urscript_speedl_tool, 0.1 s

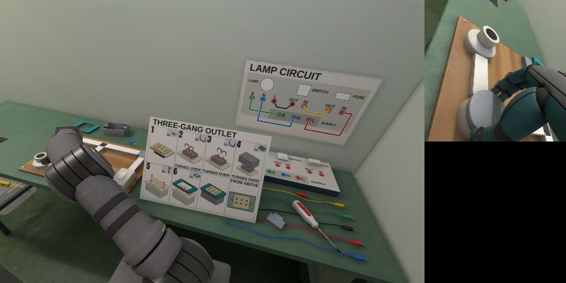R -505 551 556, -2 100 1, -73 -2 69, 49, tips 13 9 104, 18 70 105, 3 70 105. Base. Camera 600, 5 58 81, 100 -8 0

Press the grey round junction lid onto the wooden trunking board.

speedl(in_tool([0.000, 0.000, 0.000, 0.00, 0.00, 0.00]), a=5)
rq_move(149)
set_thumb([0.000, 0.000, 0.000])
set_index([0.000, 0.000, 0.000])
set_middle([0.000, 0.000, 0.000])
set_base([0.000, 0.000, 0.00])
